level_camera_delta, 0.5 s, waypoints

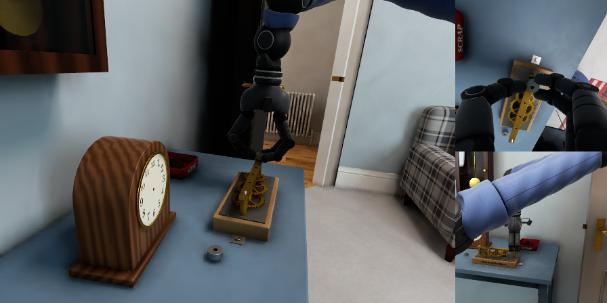R 89 218 614, -1 100 0, 100 1 -1, 10, tips 0 -18 158, 15 14 159, -15 15 160. Base. Camera 299, 2 32 95, 100 -7 0

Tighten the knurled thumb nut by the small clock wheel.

R501500501500608500490t500504498i500496498m500495498 B500500500
